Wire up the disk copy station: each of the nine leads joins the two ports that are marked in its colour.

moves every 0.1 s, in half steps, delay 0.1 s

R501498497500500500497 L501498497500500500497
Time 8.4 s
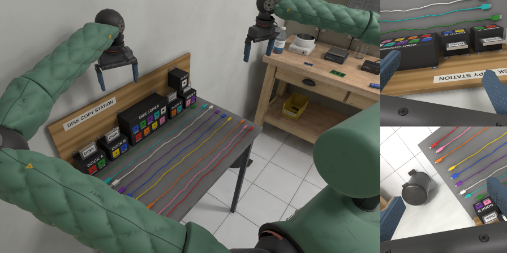C541 R576625501500600500413500450110e696590464 L443632453500600500413500450110e414595331

R499502498500502500500 L501504493500496500500
R497510499503506501492 L503512485503488501490
R496522500504510503500 L505524475504480503500
R494532501504514503492 L505534468504474503492
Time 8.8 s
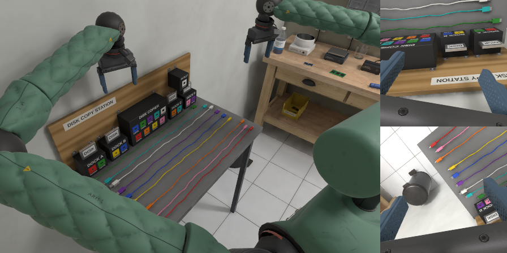C541 R576628501499600501411500454102e697592465 L444635451499600501418500443100e413596328

R495542503505518502500 L507544462505468504500
R491550505505522502492e488512511 L508548460505464504493
R491554505505524502500e488510511 L507548458506464503500
R492554506508526502492e488512511 L509548457505462504492
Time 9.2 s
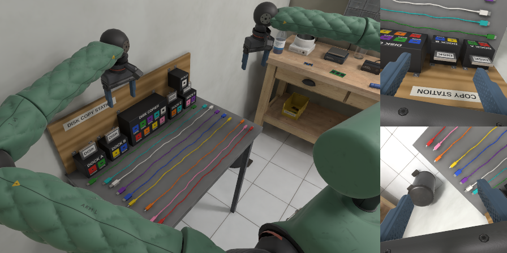C541 R574637502498600504406500466086e697594465 L446644444495600504433500426085e411599322

R492556506508526502500e487516514 L509548457503462505500
R492556506508524502492e485518515 L510546459503464505493
R494558506507524501500e482514514 L507548458503464505500
R494554506507524501492e480512513 L509548457503464505492e492514486
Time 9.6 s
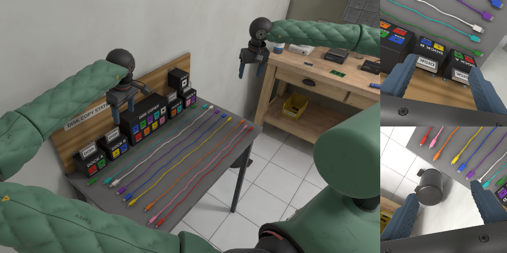C541 R572650504498599511401500485070e696596467 L447655435490599504456500410070e408602314

R492554506507524501500e477512517 L508548455503462505500e495510487
R494556506507524501492e475516518 L509546457504464507493
R494556506507524501500e473514517 L510546459501464506500
R495556507507524501492e471514518 L509546457501464506492
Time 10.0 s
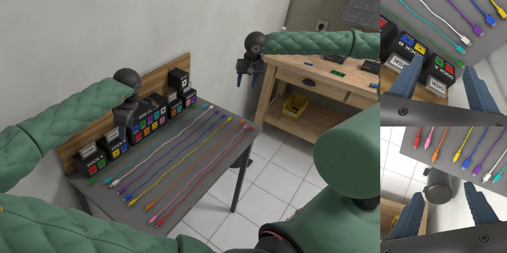C541 R571663506501599516400500503054e694599469 L449666426484599503482500402055e407604309

R493556508509526500500e467514520 L508548455499462507500
R494554506508524498493e465510519 L509548457499464507493
R494556506506524499500e460510519 L509548457499464507500
R494556506506524499492 L510548454498464505492
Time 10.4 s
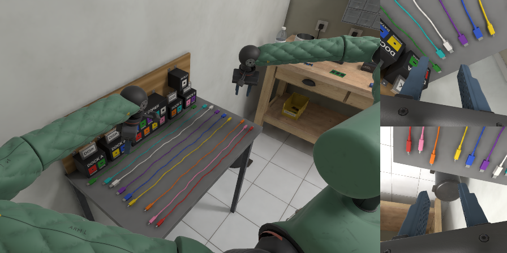C541 R569676508505598521402500522039e690601471 L451677416479598498511500401040e406606306

R494554506508524498500 L510546454498464505500
R494554506508524498494 L510546456498464505494
R493556508507524496500 L510548456498464505500
R490558512507524496496 L510552454497462506495e497516511
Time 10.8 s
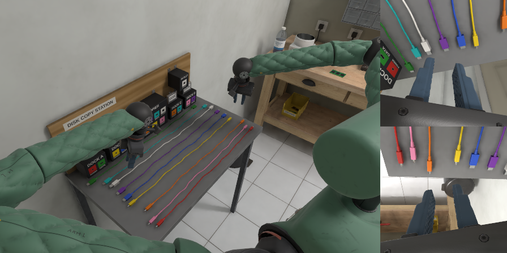C541 R568689510511596524408500540025e684604475 L453688407476597490538500407026e404610305

R487558514505524497500 L508550455497462506500e498516513
R483560516505524497500 L510552454497464506500e497520511
R483556518507522496500 L508554455496464505500e496524509
R483548518505518497500 L505554454496466505500
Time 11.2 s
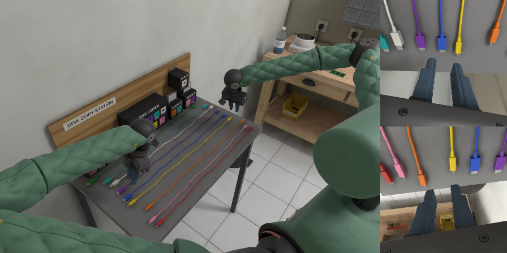C541 R564704514519595526418501558021e671608480 L455702396476595480565500424021e403615304

R483534516504514500500 L504546461496472505500
R490524510503510501500 L505536470497478504500
R495512507502504499500 L502520483498488501500
hold
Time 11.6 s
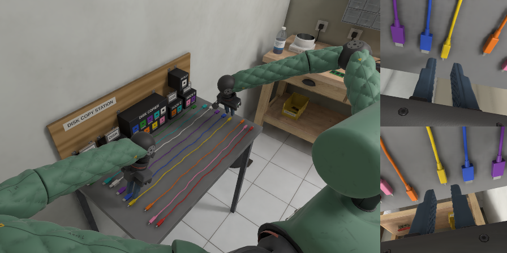C541 R561710517522594526423500564021e666611482 L455710390478594474576500435021e402619304

L504498498500498500500
hold
hold
hold
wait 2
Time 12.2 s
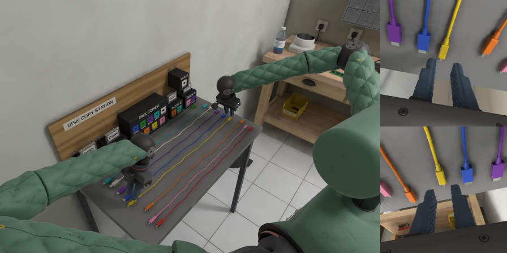C541 R561711517522594526423500564021e665611482 L455711390478594473577500437021e402619303

R504494498 L504494498
hold
hold
hold
R503512496e482508505 L502512499
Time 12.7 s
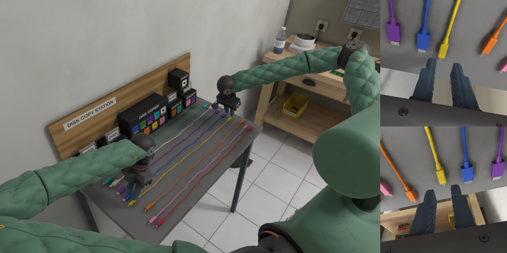C541 R561710517522594526423500564021e665611482 L455711390478594473577500437021e402619303

R502528495e479514507 L500528500
R502532495 L500532500
R503530496 L500528500
R503524496 L502524499e500508518
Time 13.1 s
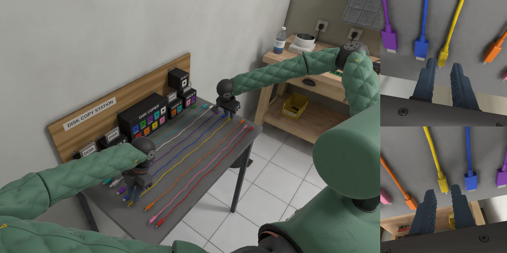C541 R561716516522594526423500564021e664613482 L455716390478594473577500437021e402622305

R503518496 L504518498e500504518
L502508499
R502500499 L502500499
hold
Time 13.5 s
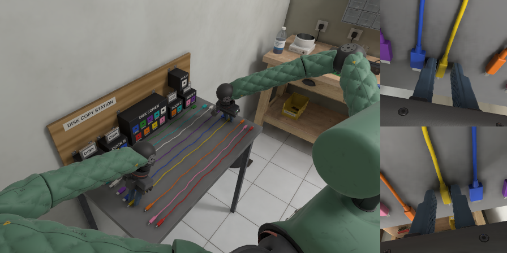C541 R561720516522594526423500564021e663614483 L455720390478594473577500437021e402623306

R502498499501500502479 L502496499500500500479
hold
hold
hold
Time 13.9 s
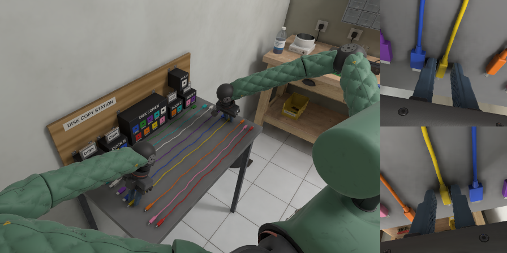C541 R561720516522594527423500564013e663615483 L455720390478594473577500437015e402623306

R502494499 L502494499
R497480499 L500480500500502500500
R491464500500496500500 L496464505500506500500
R472456503500482500500 L484458517500516500500
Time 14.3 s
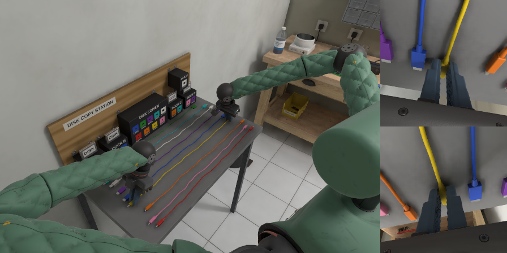C541 R561719516522594527423500564010e663614483 L455719390478594473577500436010e402622306

R452460508500472500500 L476460531500528500500
R439464510500466500500 L471464538500534500500
R433468506500464500500e448490505 L470468541501536502500e505482518
R437474497500464500500e450492504 L475476538501536502500e506484520
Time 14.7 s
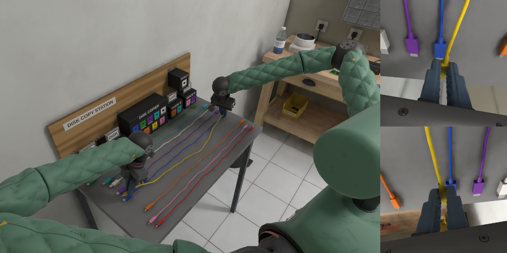C541 R551711518516594530412500548010e658611483 L450711396474594478564499423010e403619305

R438478490500464500500e453498505 L483480536500536500500e506488520
R439484483501464502500e457504505 L488482536500536500500
R438486477501462502500e455506506 L489486535501536502500
R438492469500462500500e453508505 L494490535501536502500
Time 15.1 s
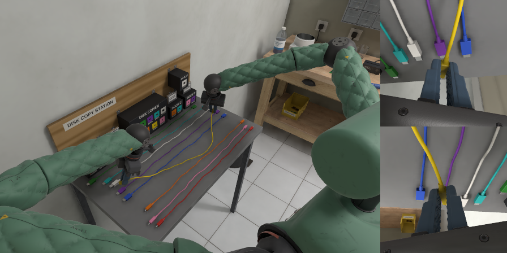C541 R535706515506594534402500519010e648608483 L445706406468594487537500407010e404615308

R438496465500464500500e450508504 L497492533502534499500
R439496462500464500500 L497494533500536500500
R438496460499464503500 L499494532500536500500
R438498460499464503500 L501496531500536500500
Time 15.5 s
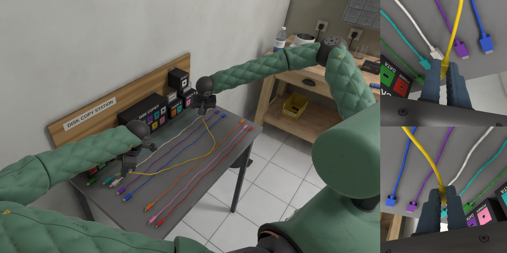C541 R523705509499594534400501494010e642608483 L443706412466594495514500401010e404614310

R438496460500464500500 L502496533502536499500
R440496460500464500500e448510500 L501498531500534500500
R437498459500464500500e448512500 L499498532501536502500
R437498459500464500500e448514500 L500498534501536502500
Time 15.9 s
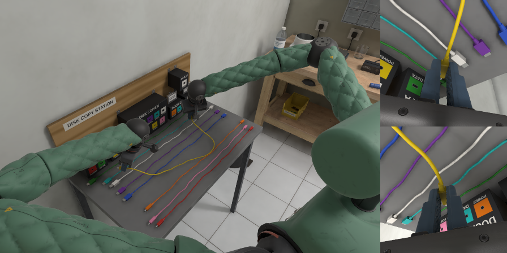C541 R508705500489594532406500467010e634609483 L443706420466594504487500401010e404615311

R437498459500462500500e448520500 L502498533500536500500
R438500460499464503500e447520499 L500502534500536500500
R435506460499464503500 L496506536502536499500
R431514464501466502500 L493514538502534499500
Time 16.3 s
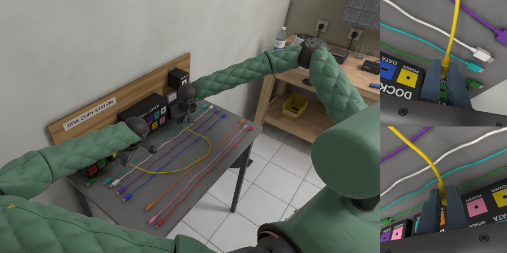C541 R494706491481594528418500442010e624610483 L442706427468594513460499408010e404615313

R431522469500468500500 L491522539500532500500e502510526
R442522476500474500500 L491524534500524500500
R460518485500482500500 L494518526501516502500
R483508493 L498508513501508502500
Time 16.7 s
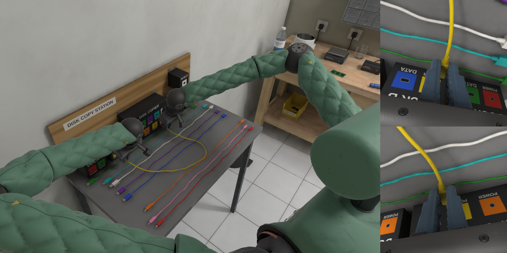C541 R479711484475594522434500425010e612615482 L440711436473594520440500420010e405616316

R498498496501498502500 L503500501500504500500
hold
R504496498
L502496499
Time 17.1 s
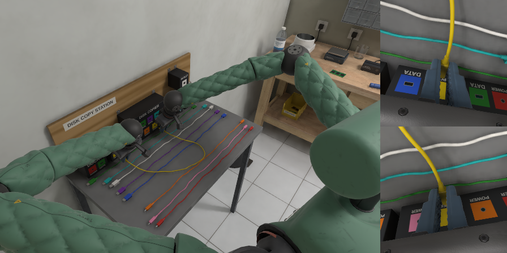C541 R477712484473594522437500422010e611616482 L439713437473594521437500422010e405617317

R496500505501500502500 L497498504
R487500514503500505500 L489498513
R481498519504500507500 L481496519
R479498520504498507500 L478496518
